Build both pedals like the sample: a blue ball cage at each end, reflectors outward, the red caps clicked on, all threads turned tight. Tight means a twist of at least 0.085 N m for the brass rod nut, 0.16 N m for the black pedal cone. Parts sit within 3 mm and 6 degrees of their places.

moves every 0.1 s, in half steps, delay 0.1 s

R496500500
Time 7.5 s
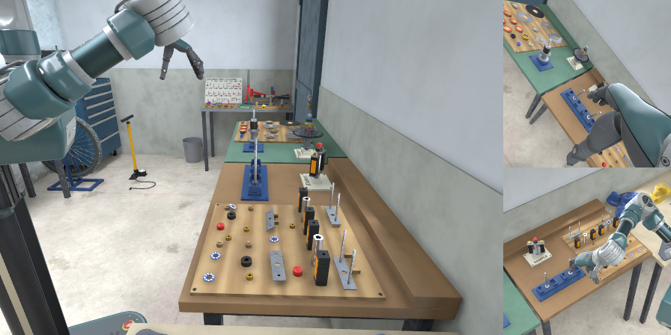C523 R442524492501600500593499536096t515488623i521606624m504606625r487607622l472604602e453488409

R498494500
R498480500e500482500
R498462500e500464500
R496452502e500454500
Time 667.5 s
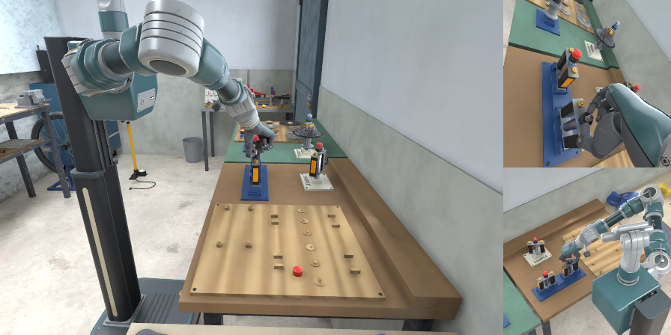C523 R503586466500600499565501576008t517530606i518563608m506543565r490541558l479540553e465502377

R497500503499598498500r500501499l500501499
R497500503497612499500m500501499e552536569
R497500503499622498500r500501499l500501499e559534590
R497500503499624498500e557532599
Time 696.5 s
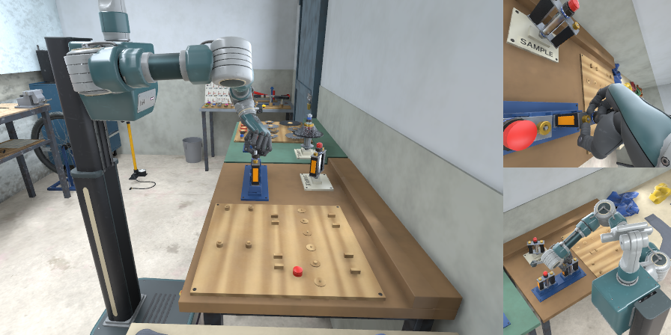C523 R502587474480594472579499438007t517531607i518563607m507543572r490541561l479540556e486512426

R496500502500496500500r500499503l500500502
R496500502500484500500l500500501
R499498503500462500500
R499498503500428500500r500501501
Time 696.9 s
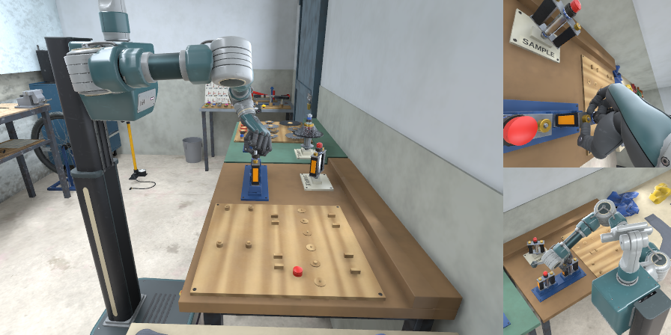C523 R502588474481594471581499442007t517531607i518563607m507544574r490539564l479539559e486511426

R498500501500398500500e489458448
R496500500500384500500r500501501e484468422
R496498500500394500500e480488408
R496498502502434499500
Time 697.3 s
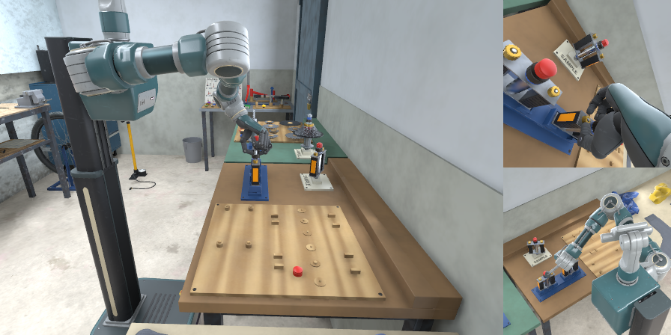C523 R503587474501594465600500503007t517531607i518563607m507544574r490540565l479539559e484505416

R499500503502474499500
hold
R499500503
hold
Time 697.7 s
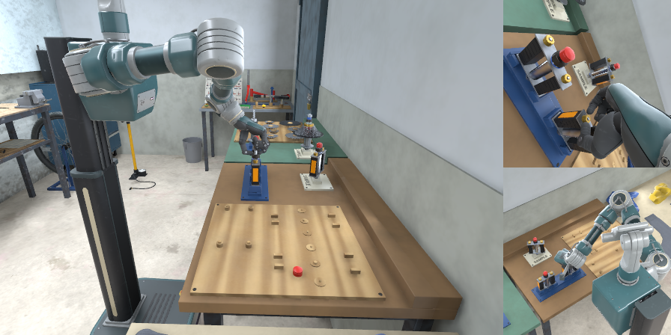C523 R503588474512594467595499532007t517531607i518563607m507544574r490540566l479539559e482505408

R498500501
hold
R500500504497502499500
hold
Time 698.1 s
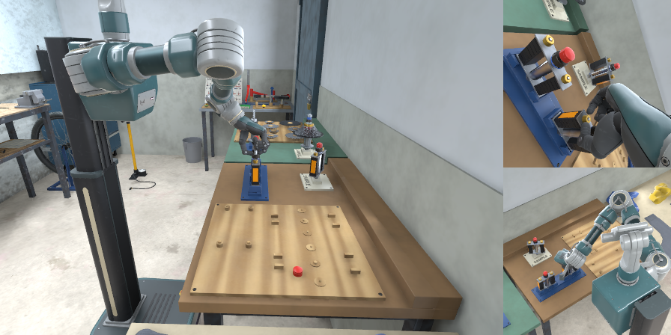C523 R503588474512594467595499532007t517531607i518563607m507544574r490540566l479539559e482505408

R499500503500500500500
hold
hold
Rt501503500i500497501
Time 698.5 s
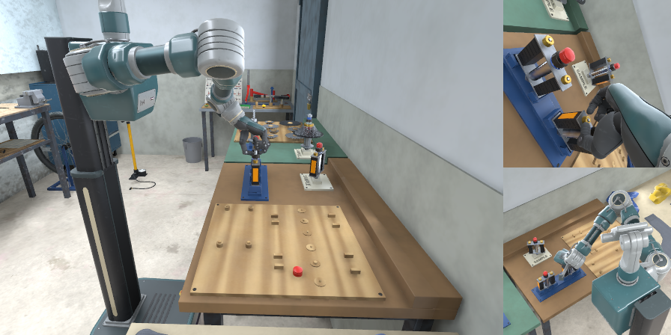C523 R503588474511594467595499531007t517531607i518563607m507544574r490540566l479539559e482505408

Rt501505500i500495501
Rt500503500i500495500
R499500503500498500500t500499499i501494499
R499500503t501502498i501496498
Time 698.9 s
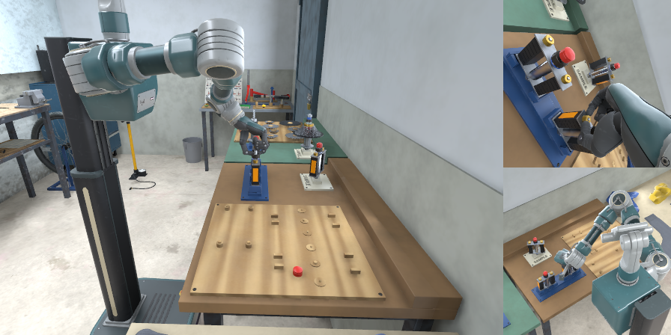C523 R503588474511594467595499531003t517534607i518559609m507544574r490540566l479539559e482505408

Rt502510494i502490494m500500498r500500498l500500498
R496498502500502500500t502517490i503486490m500500497r500500497l501500497
R496498502500512500500t502519489i503484489m500500497r500500497
R498498501499522498500t502519489i504482489m500500497r500500497l501501497
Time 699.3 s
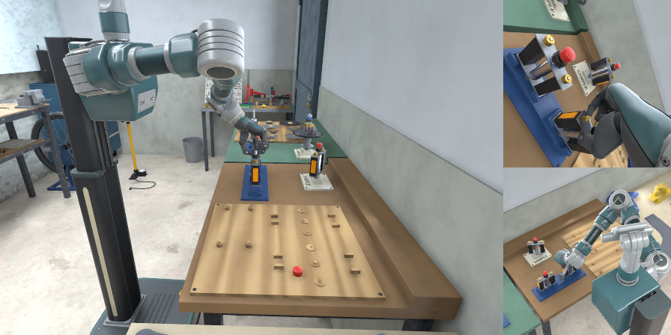C523 R503588474511594467595500532002t518534606i518557608m507544572r490540564l479539558e482505408

R499498503499526498500t502515492i503486492m500500497r500500497
R499498503498526501500t502513493i502488493m500500497r500500497l500500498
R498498501500528500500t503510495i502491495m500500497r500501497l500500498
R498498501500526500500t503512493i502489493m500500497l500500498
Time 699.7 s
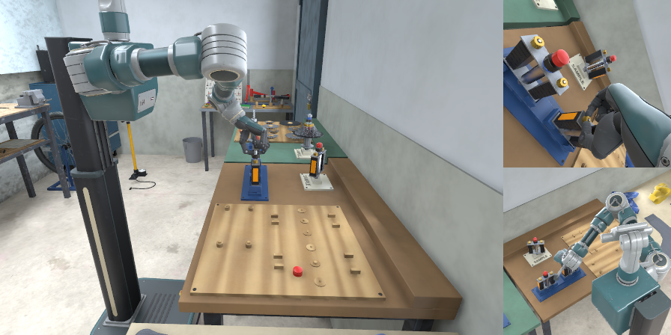C523 R503588474506594465599499516002t516534607i518557608m507544568r490540560l479540555e483507412

R498500501500520500500t503514492i502487492m500500497r500501497l500501498
R497500499500514500500t503516491i503485491m500500497l500501498
R496498502500510500500t504518489i503484489m500501498r500501498
R497500503498510501500t504519488i501483488m500501498l500501499
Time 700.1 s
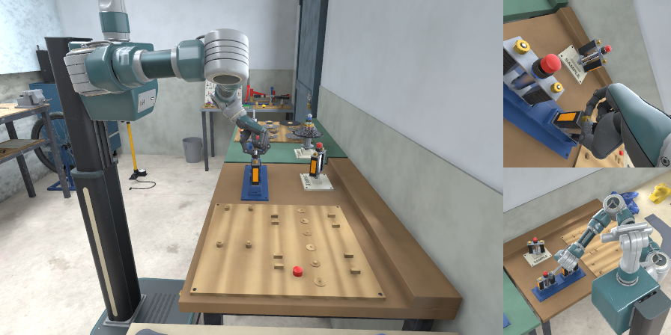C523 R503587473501594465600499501001t516534606i521557608m507544564r490541557l478541552e484509414

R496500502498510501500r499502499
R497500499500510500500i503482488e501498506
R497500499500516500500
R498500501500522500500
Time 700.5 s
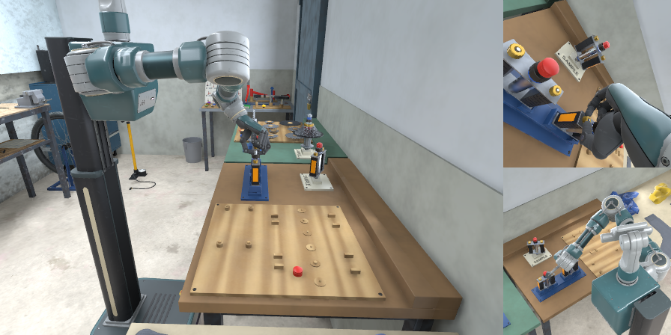C523 R503588474499594465600499494002t515534606i519557608m507545563r490543556l478542551e484509416

R498500501500520500500
R496500500500514500500
R498500501500498500500
hold
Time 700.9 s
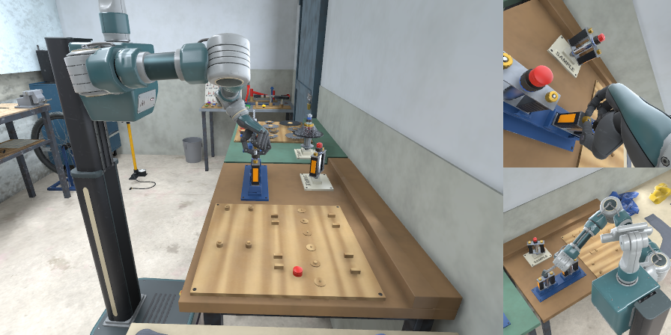C523 R503588474495594466598499482002t515534606i519557608m507545562r490543556l478542551e485511418

hold
Rt506519488
hold
R498500501500502500500
R498500501500508500500
R496500500498514501500
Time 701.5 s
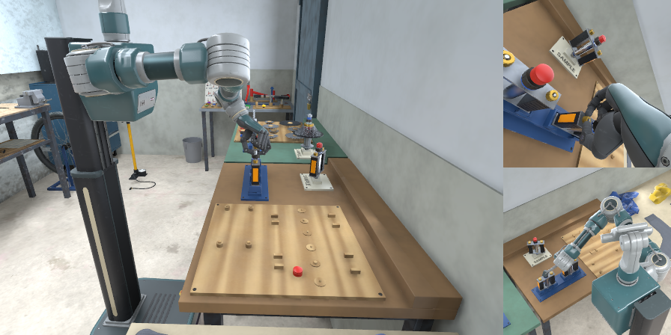C523 R503588474496594466599499485002t515534606i519557608m507545562r490543556l478542551e485510418

R496500500498518501500
R496500500498518501500
R496500500500514500500
R496500500500510500500
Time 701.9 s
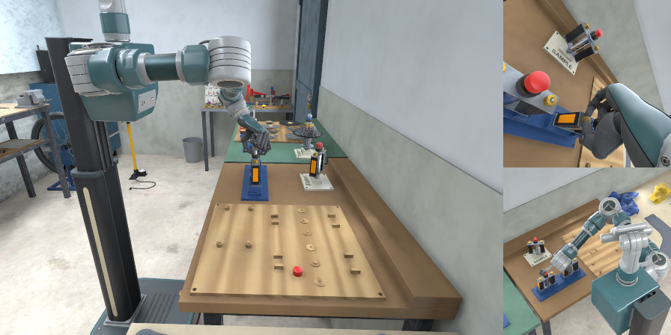C523 R503588474492594466597499474002t516534606i519557608m507545562r490543556l478542551e485512420

hold
R496500500500506500500
R496500500500508500500t507519488
R496500500498508501500
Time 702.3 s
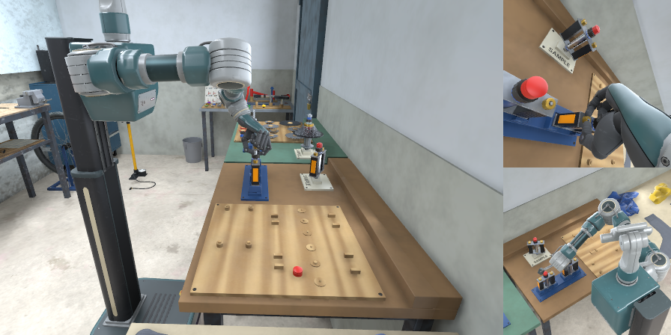C523 R503588474490594466595499470002t516534606i519557608m507545562r490543556l478542551e485512420

R496500500498510501500
R496500500500514500500
R496500500500514500500
R498498501500500500500
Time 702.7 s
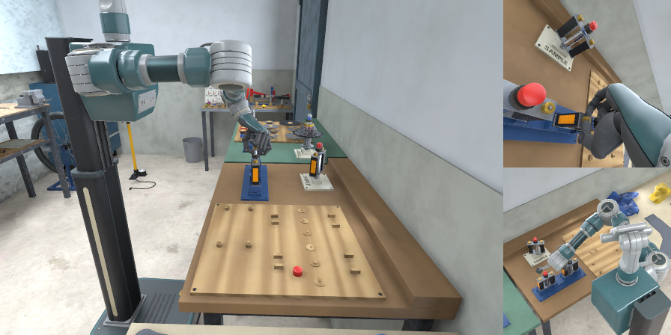C523 R503588474488594467593499463002t517534607i519557609m507545562r490543556l478542551e485513422

hold
hold
hold
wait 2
R496500500500504500500
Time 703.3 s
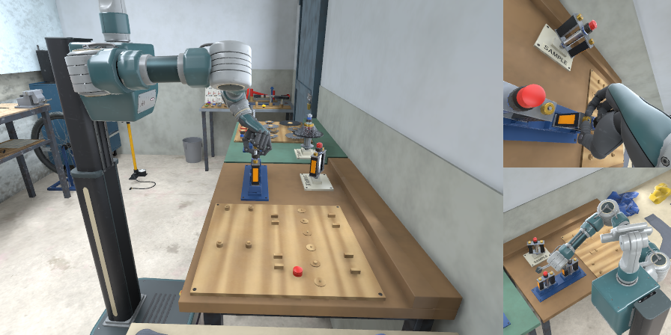C523 R503587474488594467593499463003t518534607i519557609m507545562r490543556l478542551e485514422

R495500498500510500500
R495500498500516500500
R493500499499518498500e501496513
R493500499499514498500
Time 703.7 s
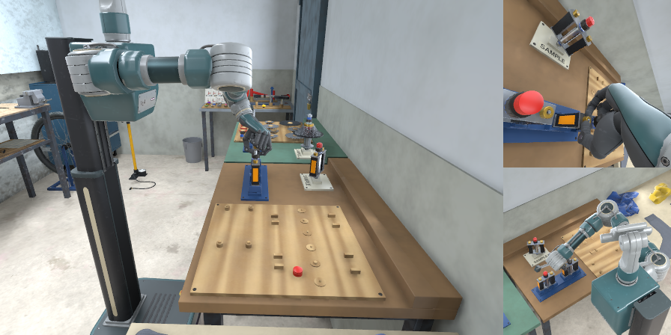C523 R503587474486594468590499457003t517534607i519557609m507545562r490543556l478542551e486514422

R493500499500510500500e500488509
hold
R493500499500506500500
R493500499500506500500
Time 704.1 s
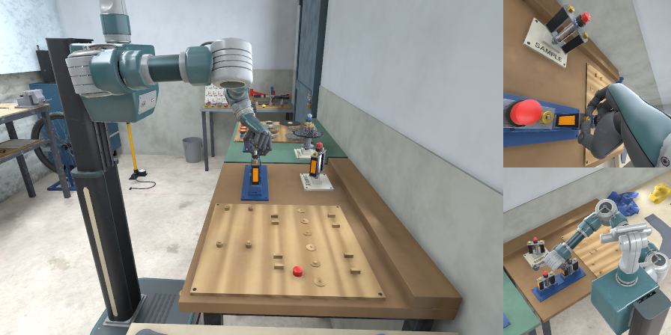C523 R503587474484594469588499452003t517534607i519558609m507545562r490543556l478542551e486512424

R493500499500508500500e501498506
R493500499500510500500e501496506
R493500499500512500500
R493500499500514500500
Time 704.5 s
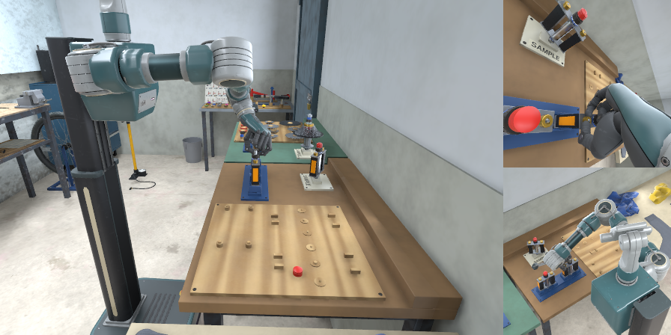C523 R503587474483594470585499447003t517534607i519558609m507545562r490543556l478542551e486512425

R492500497500516500500e501500511
R492500497498514501500
hold
R495500498500494500500
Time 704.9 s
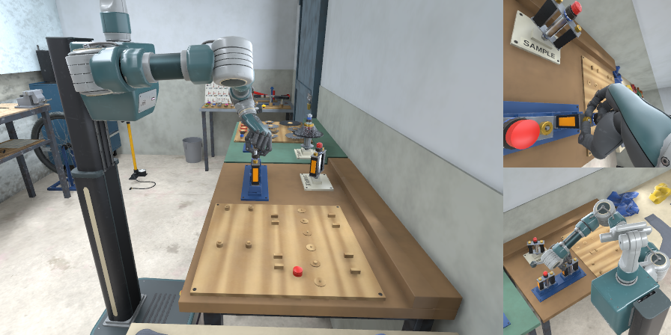C523 R503587474480594471580499440003t517534607i519557609m507545562r490543556l478542551e486511426

hold
hold
R495500498500500500500
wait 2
R497500499
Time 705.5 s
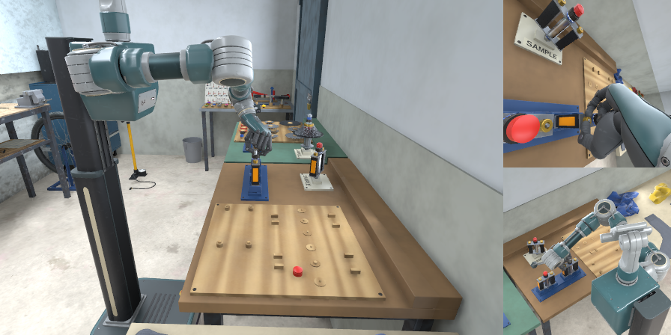C523 R503587474481594471582499443003t517534607i519557609m507545562r490543556l478542551e486511426

hold
Rt506520487
hold
R498500501500500500500
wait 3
R495500498500500500500t505515492i502487492
R494500496500498500500t501505498i500496498
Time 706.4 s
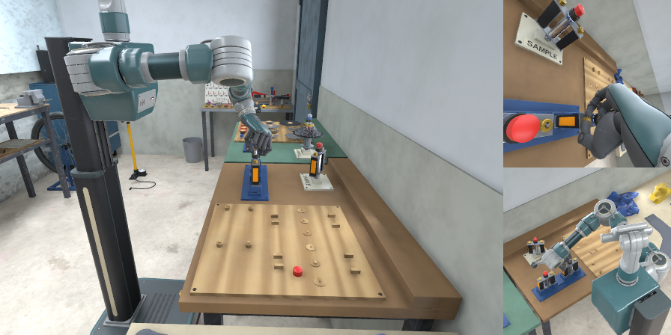C523 R503587474481594471582499443003t517534607i519557609m507545562r490543556l478542551e486511426

Rt500499500i500501500
Rt500498500
Rt500497500i500503500
Rt500497500i500503500
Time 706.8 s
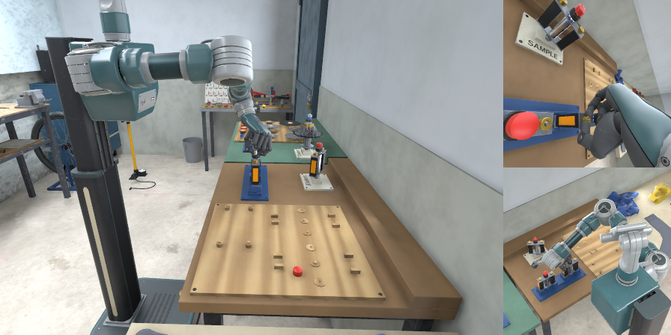C523 R502587473481594471583499444005t518532607i519558609m507545562r490543556l478542551e486511425

Rt500497500i500504500
Rt500499500m500499504r500499502l500499501
Rt500501499m500498507r500498506l501498505
Ri499500499m500499508r500499504l500499503
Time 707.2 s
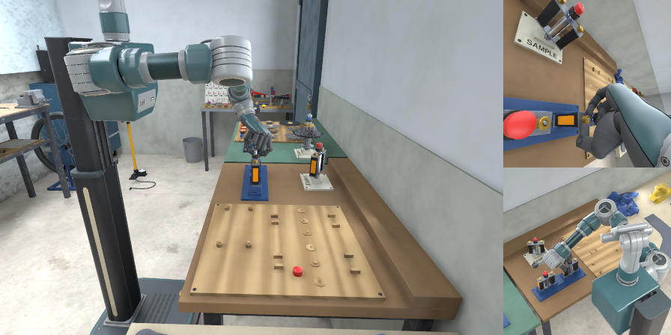C523 R502588473481594471583499444010t518529607i519562609m507545563r490543556l478542551e486511425

Rm500500506r501497504l501498503
Rm500500504r501498504l501498503
Rt500501500m500500503
Rr500500502
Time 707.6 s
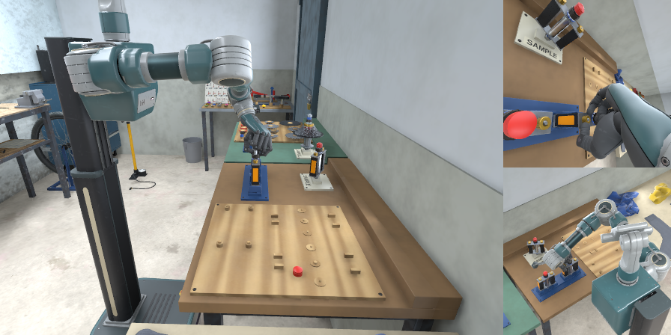C523 R502588473481594471583499444007t518531606i518562608m507543572r490539562l479539556e486511425

Rr499501501l500500501
R498496501t500498500i500502500r499501501
R498480501499498498500r500501501l500501501
R497462499499496498500r500500501l500501501
R497450495504484498500r500500501
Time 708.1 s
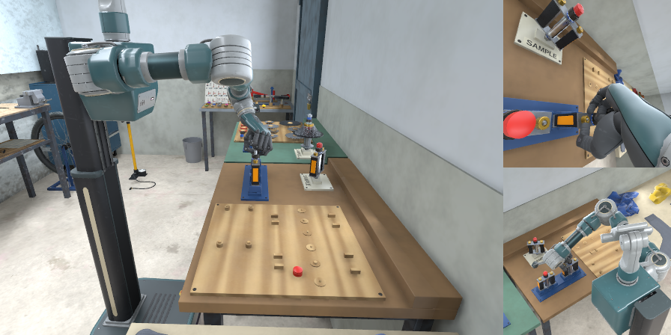C523 R502586473482594471583499444009t518530606i518564608m507543574r490540565l479538558e486510425

R497448488507472497500l500500501
R497460484511466495500
R496476482511466495500
R497488484509466496500e484478446
